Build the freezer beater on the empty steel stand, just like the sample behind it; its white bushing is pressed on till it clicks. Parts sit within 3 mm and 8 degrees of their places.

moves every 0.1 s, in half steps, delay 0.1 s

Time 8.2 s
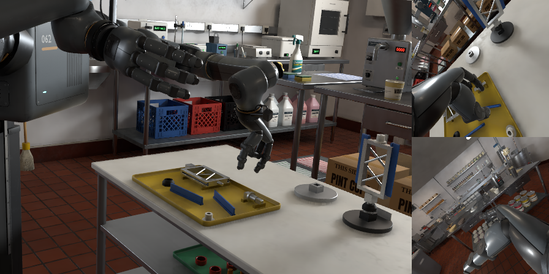C514 R494520440596526507506504400096t517487622i529606623m506607625r482607621e378530411 L534597560471596503430481431024t517482623i526426625m506456575r487460567e489536619

L516550563538496501500e516480475
L518548564536496499500e517482470
L519544560534496498500e515488469
L515538550530496498500e513492468
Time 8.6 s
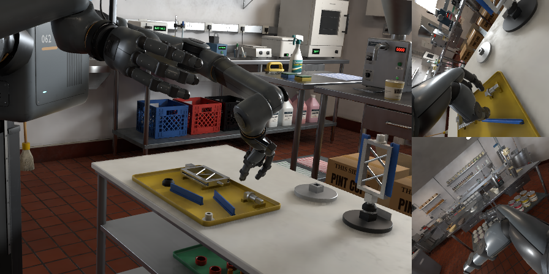C514 R494521440596526507506504400096t517487622i529606623m506607625r482607621e378530411 L538608574471591528432501426024t517482623i526426625m506456575r487460567e492532613

L511528538522496500500e510500473
L506516523513498499500
L502508511506500499500
L500502504
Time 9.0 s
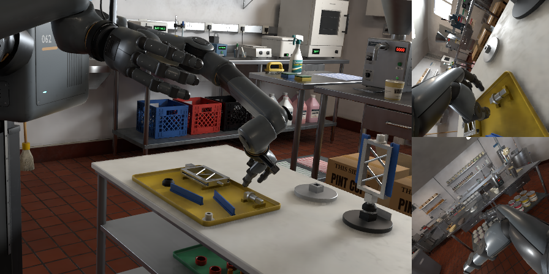C514 R494521439596526507506504400096t517487622i529606623m506607625r482607621e378530411 L540613582471587540434512426024t517482623i526426625m506456575r487460567e494533609

hold
hold
hold
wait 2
L506522499
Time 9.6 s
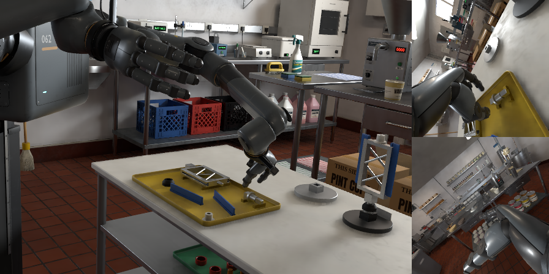C514 R494521440596526507506504400096t517487622i529606623m506607625r482607621e378530411 L540613582471587540434512426024t517482623i526426625m506456575r487460567e494533610

L513542499
L510548499
L506540499501500498500
L500530500
